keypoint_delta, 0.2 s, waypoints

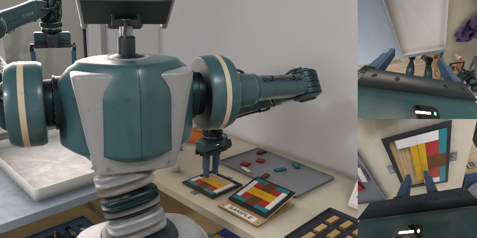R 117 573 1218, 0 100 0, -74 0 -67, 33. L -403 236 1269, 0 100 0, 95 0 31, 110. Base. Camera 611, 0 30 95, 100 -1 0

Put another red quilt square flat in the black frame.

R525491521503500506496500493 L500500500 B500500500
